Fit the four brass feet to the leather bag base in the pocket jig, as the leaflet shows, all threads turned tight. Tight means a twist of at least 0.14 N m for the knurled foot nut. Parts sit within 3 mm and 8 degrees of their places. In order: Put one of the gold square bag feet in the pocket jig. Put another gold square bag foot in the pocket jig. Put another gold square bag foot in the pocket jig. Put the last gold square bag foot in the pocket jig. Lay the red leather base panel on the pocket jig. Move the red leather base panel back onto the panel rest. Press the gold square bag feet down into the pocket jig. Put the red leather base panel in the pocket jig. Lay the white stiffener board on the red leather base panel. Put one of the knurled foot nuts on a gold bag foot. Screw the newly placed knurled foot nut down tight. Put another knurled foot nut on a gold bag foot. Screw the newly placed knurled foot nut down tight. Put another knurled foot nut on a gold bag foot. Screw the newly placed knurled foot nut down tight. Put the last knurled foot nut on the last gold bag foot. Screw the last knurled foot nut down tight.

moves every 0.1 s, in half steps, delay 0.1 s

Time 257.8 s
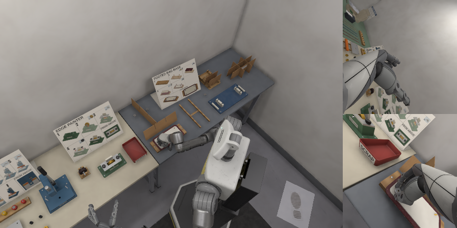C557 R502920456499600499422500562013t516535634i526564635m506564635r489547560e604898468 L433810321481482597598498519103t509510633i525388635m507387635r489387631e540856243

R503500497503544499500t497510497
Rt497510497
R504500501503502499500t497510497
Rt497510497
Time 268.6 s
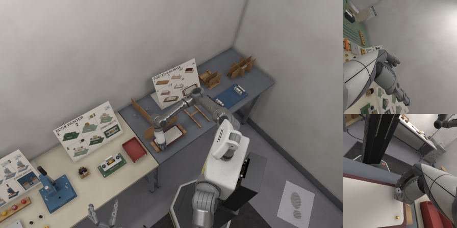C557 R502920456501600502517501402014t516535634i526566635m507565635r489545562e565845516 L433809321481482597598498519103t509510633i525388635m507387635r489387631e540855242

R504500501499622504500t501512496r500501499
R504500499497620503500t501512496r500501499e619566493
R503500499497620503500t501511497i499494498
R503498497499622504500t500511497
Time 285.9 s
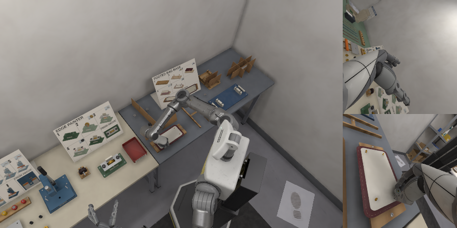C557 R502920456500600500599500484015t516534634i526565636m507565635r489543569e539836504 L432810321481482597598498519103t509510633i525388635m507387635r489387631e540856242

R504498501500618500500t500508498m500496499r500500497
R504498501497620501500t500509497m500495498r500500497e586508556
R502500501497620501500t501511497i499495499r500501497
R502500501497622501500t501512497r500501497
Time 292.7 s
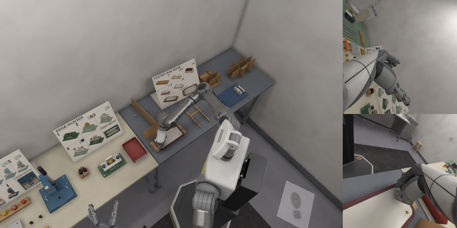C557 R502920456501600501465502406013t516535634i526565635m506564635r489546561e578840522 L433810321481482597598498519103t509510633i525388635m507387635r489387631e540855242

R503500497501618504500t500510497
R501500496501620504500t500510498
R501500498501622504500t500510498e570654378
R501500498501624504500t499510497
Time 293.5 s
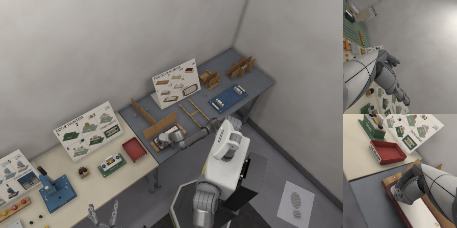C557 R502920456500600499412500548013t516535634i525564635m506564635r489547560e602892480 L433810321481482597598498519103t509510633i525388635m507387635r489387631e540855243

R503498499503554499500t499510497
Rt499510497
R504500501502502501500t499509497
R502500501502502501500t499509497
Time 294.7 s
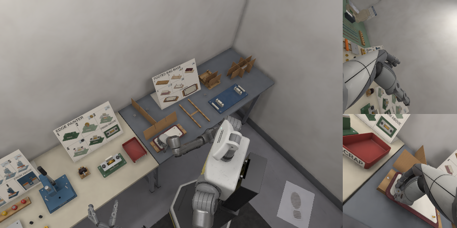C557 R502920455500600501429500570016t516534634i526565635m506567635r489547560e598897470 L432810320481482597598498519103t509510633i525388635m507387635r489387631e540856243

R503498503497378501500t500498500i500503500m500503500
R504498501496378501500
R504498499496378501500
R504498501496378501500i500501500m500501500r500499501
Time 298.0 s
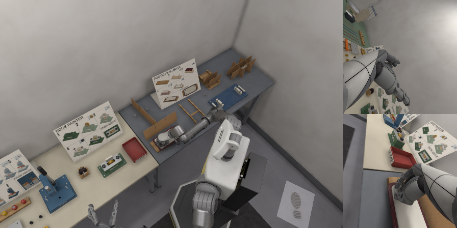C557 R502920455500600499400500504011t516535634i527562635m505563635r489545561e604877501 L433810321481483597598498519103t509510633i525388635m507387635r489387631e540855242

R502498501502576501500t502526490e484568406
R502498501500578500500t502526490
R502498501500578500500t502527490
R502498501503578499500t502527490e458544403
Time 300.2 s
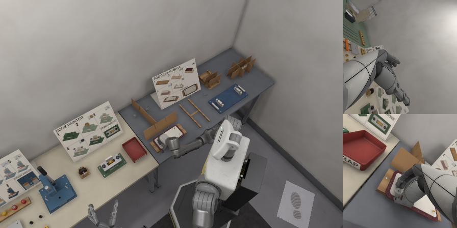C557 R502920455500600500444499583027t515529634i526572635m507573635r489544569e594898465 L433810321481482597598498519103t509510633i525388635m507387635r489387631e540856243

hold
hold
R502498501500456500500r500500501
R502496501500412500500e541454614
R505496504498392499500
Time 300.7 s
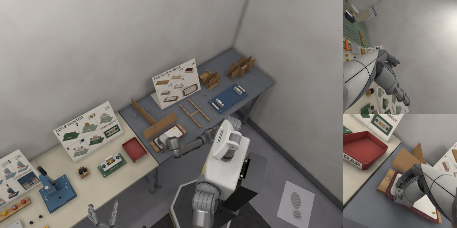C557 R502920455500600500441500581026t515530634i526572635m507572635r489544571e596897469 L432810321481482597598498519103t509510633i525388635m507387635r489387631e540856243

R505498504497390501500
R502498501497390501500e516398637
R503496499497402501500
R504496501496454501500
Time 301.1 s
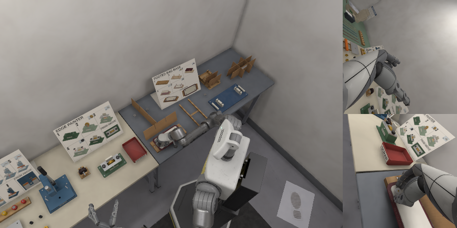C557 R502921455500600502400500507026t515530634i526572635m507572635r489544572e603880497 L433809321481482597598498519103t509510633i525388635m507387635r489387631e540856243

R504498501496508501500
R503498499497522501500
hold
hold
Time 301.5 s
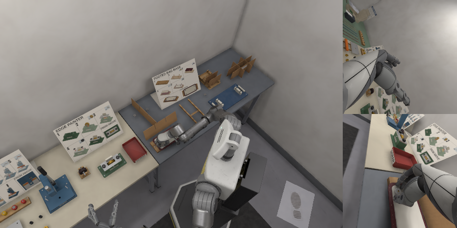C557 R502920455500600500400500494026t515530634i526572635m507572635r489544572e603876502 L433810321481482597598498519103t509510633i525388635m507387635r489387631e540855242

hold
R501498503
hold
Rt500503500i500497500m500497500
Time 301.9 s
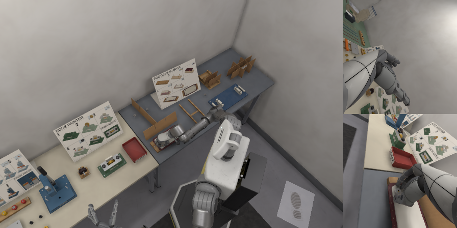C557 R502920455500600500400500495026t515530634i526572635m507572635r489544572e603876501 L432810321481483597598498519103t509510633i525388635m507387635r489387631e540855243

Rt501504500i500496500m500495500
Rt501504500i499496500
Rt501504500i499496500m500495500
Rt500501500i500496500m500495500
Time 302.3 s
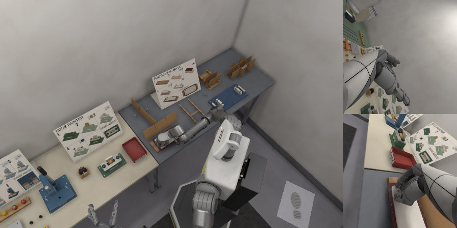C557 R502920455500600500400500495018t516533634i526568635m507567635r489544572e603876501 L433810321481482597598498519103t509510633i525388635m507387635r489387631e540855242

Rt500499500i500496500m499500500
Ri500495500
Rt500501500i500499500m500498499
Rt501512497i499496498m500493498r500500498
Rt502519494i498492496m500490496r500500497
Rt501516495i499493497m500492497r500500497
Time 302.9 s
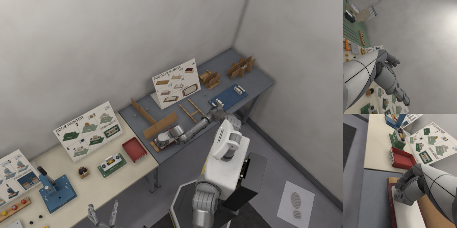C557 R502920455500600500400500495015t516533634i526564635m507565635r489544571e603876501 L432810321481482597598498519103t509510633i525388635m507387635r489387631e540855242

Rt501518494i499492497m499490496r500500497
Rt502520493i498490497m499489495r500500497
Rt502521493r500500497
Rt502521493m500489495r500500497
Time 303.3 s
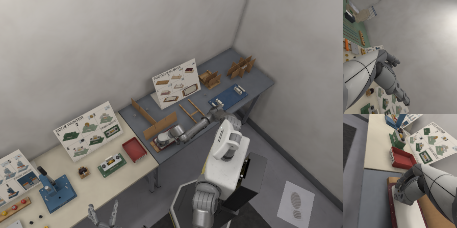C557 R502920455500600500400500495012t516535634i526563635m506564635r489544567e603876501 L433810321481482597598498519103t509510633i525388635m507387635r489387631e540855242

R502500501500504500500t502522492i498489496m500488495r500501497
R502500501500512500500t502522492r500501497
R502500501500512500500t502523491r500501497
R502500501500506500500t502526490i498488495m499486493r500501498
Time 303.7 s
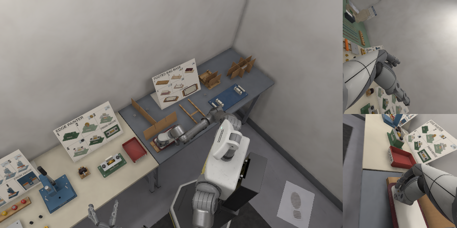C557 R502920455500600500400500501012t516535634i526563635m507564635r489545563e603878500 L433810321481482597598498519103t509510633i525388635m507387635r489387631e540855243

Rt502528489i497487495r500501498
Rt502528489m499485493r500501499
Rt502528488m500486493r500501499
R502498501499510502500t502528488i498486494
R502498501499524502500t502528488
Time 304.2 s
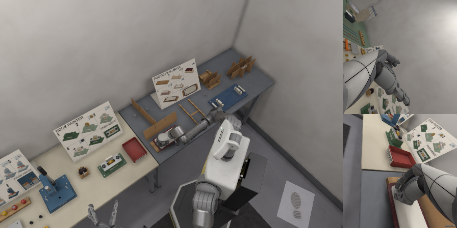C557 R502920455500600500400500503011t516536634i525563635m506563635r489546560e603878499 L433810321481482597598498519103t509510633i525388635m507387635r489387631e540855243

R502498501500526500500t502528489
R503500499500514500500t502528489i496487495
Rt502527489i496488495m499485492
Rt502528489
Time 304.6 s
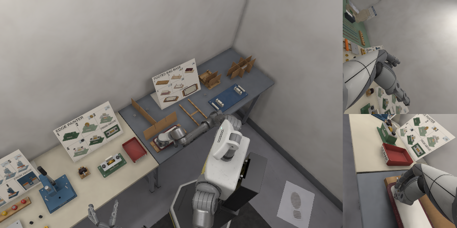C557 R502920455500600500401500516011t516536633i527562635m507564635r489546560e604883494 L433810321481482597598498519103t509510633i525388635m507387635r489387631e540855243

Rt502527489
R502500501500516500500t502527489
R502500501500540500500t502527489
R502500501500544500500t502528489
R502500501502528501500t502527489
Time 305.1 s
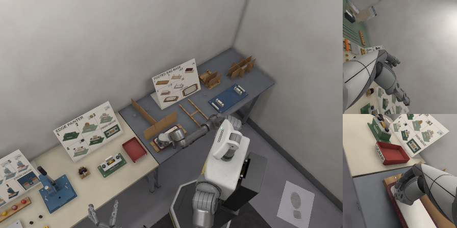C557 R502920455500600500405500533011t516536633i526562635m508565635r489546560e603886490 L433810321481482597598498519103t509510633i525388635m507387635r489387631e540855242

Rt502527489
Rt502527489m498483491
Rt502527489i497489496
Rt502527489
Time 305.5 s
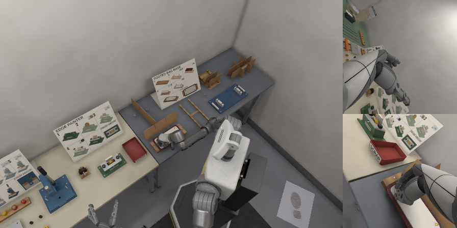C557 R502920455500600500408500539011t516536633i526561634m507564635r489546560e602889485 L433810321481482597598498519103t509510633i525388635m507387635r489387631e540856243

R502502501500520500500t501526489i497490496m499485492e492512480
R502506501500546500500t501519492m500488494
R502508501500544500500t502521491i498491496m500488494
R504508499t502522490m500488494
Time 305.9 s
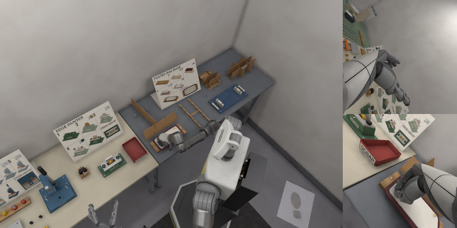C557 R502919456499600500417499556002t517542632i525558633m506562634r489546560e600892481 L433810321481482597598498519103t509510633i525388635m507387635r489387631e540855243

Rt502522490
Rt502522490
Rt502522490
R503508499t502522490
Rt502522490
Rt502522490
Rt502522490
Rt502522490
Rt502522490
R502500501500500500500t502522490
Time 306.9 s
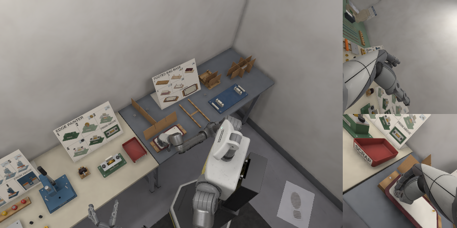C557 R502919456499600501420499560003t517542632i526558633m507563635r489546560e599893477 L433810321481482597598498519103t509510633i525388635m507387635r489387631e540855243

Rt502522490
Rt502522490
R502500501t502522490
Rt502522490
R502498501500500500500t502522490
Rt502522490
Rt502522490
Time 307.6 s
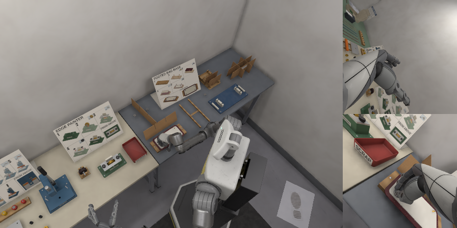C557 R502919456500600501420499559003t517542632i526558633m507563635r489546560e599893477 L432810321481482597598498519103t509510633i525388635m507387635r489387631e540855243

Rt502522490
Rt502521491i498493497m499488494r500500501
Rt500510496i499499499m499495497r500499504
Rt498495501i500508501m500504500r500497507
Rt498488502i501513502m500509501r500499506
Rt498486502i501514502m501510501r500499506
Rt498486502i500507501m500506501r500499505
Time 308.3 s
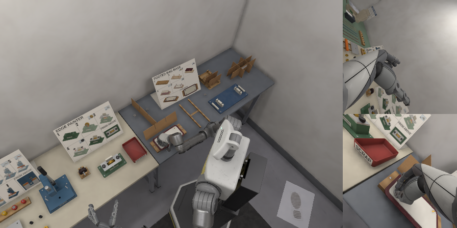C557 R502919456500600501420499559011t517539633i526565634m507566635r489544566e599893477 L433810321481482597598498519103t509510633i525388635m507387635r489387631e540855243

Rt499495501i499501500
Rt500501500
Ri500499500
hold
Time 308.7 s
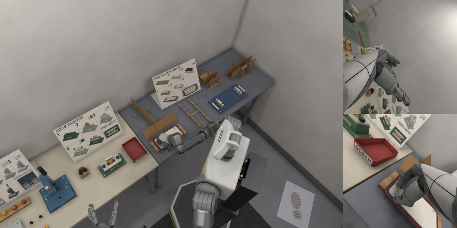C557 R502919456500600501420499560027t515529634i525572635m507572636r489543571e599893477 L433810321481482597598498519103t509510633i525388635m507387635r489387631e540855243

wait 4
R504504501500504500500m500499500
R504506499498502499500
R503504499498468499500
R502500501500430500500
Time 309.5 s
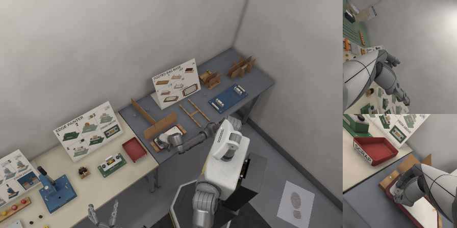C557 R502920455500600500419500558026t515530634i526571635m507571636r489543571e599894477 L432810321481482597598498519103t509510633i525388635m507387635r489387631e540855243

R503500503499410502500e520424617
R503500503497404501500
R503498503497404501500
R502498501497412501500
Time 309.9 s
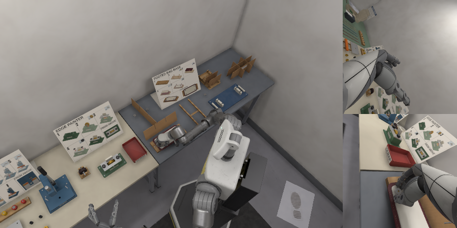C557 R502920455500600501400500497026t515530634i526571635m507571636r489543571e603880497 L433809321481483597598498519103t509510633i525388635m507387635r489387631e540856243

R501498503497444501500
hold
R504498501
hold
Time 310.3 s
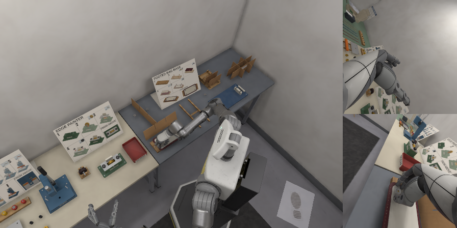C557 R502921455500600501406500465026t515530634i526571635m507571636r489543571e601866510 L432810321481482597598498519103t509510633i525388635m507387635r489387631e540855242

hold
hold
Rt500503500i500497500m500496500
Rt501504500i500496500m500495500
Rt501504500i500496500m500494500
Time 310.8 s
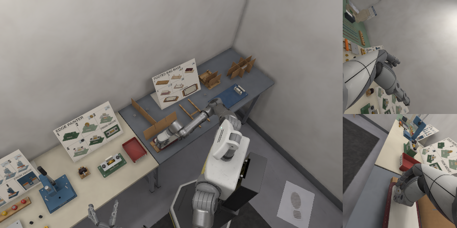C557 R502921455499600500406500465022t515531634i526570635m507569636r489543571e601866510 L432810321481482597598498519103t509510633i525388635m507387635r489387631e540855242

Rt501504500i500496500m500494500
Rt500499500i500496500m500494500
Ri500495500m500499499
Rt500502500i500499500m500498499
Rt501513497i499496498m500493497r500500499
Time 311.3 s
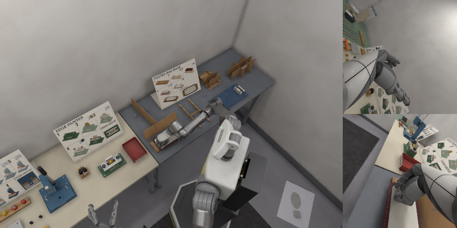C557 R502920455499600500406499465017t515532634i526565636m507564636r489543571e601866510 L432810321481482597598498519103t509510633i525388635m507387635r489387631e540855242

Rt502523493i498491496m499489495r500500497
Rt502520493
R502498501500512500500t502520494m499489495r500500497
R502498501500538500500t502522492i498489496m500488494r500500497
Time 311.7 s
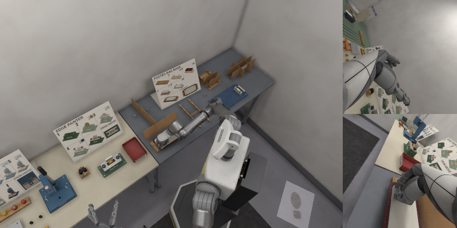C557 R502921456499600500406500465013t516535634i526564635m506563635r489543569e601866510 L433810321481482597598498519103t509510633i525388635m507387635r489387631e540855242

R503498499500556500500t502524491i498488496m500487494r500500497
R503498499500562500500t502527489i497487495m500486493r500500497
R503498497500564500500t502528489r500501497
R501498496502564501500t502527489r500501497
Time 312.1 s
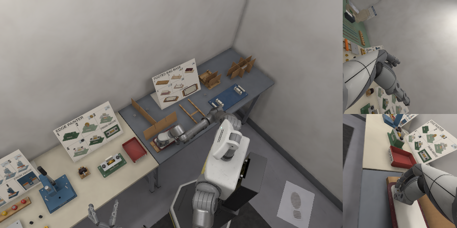C557 R502920456500600499400500504012t516535634i526564635m507562635r489543565e604878500 L433810321481483597598498519103t509510633i525388635m507387635r489387631e540855242

R501498496502564501500t502527490r500501497e487558421
R501500498502564501500t502527490r500501498
R503500499502556501500t502527490i498488496m498485493
R502500501500544500500t502527489i498489496r500502499
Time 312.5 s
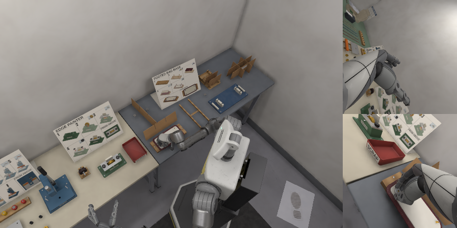C557 R502920455499600500412500548012t516535634i526563634m508564635r489545561e602890484 L433810321481482597598498519103t509510633i525388635m507387635r489387631e540855243

R502498501500532500500t502527489
R502498501503522499500t502527489i497490496
R503500503503514499500t502527489m500483492
R503500503t502526490
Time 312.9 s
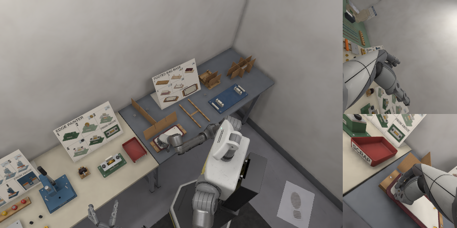C557 R502920455500600500424500564011t516536634i526561634m505565636r489547561e599895474 L432810321481482597598498519103t509510633i525388635m507387635r489387631e540856243

Rt501526490i498492497
Rt501526490m500482491
Rt501526490
R502498501t501526490
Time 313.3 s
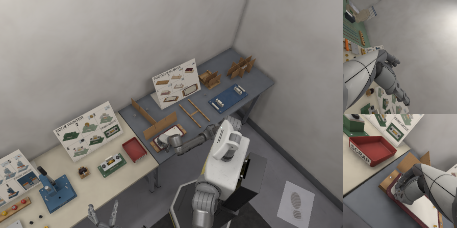C557 R502920455500600500425500566011t516536634i526561634m506565636r489547561e599895473 L432810321481482597598498519103t509510633i525388635m507387635r489387631e540856243

Rt501526490
Rt501526490
Rt501526490
Rt500526490
Rt500526490
Rt500526490
Rt500526490
Rt500519494i499495499m500486494
Rt500505499i500499500m500496499
Rt500499500i500501500m500501500
hold
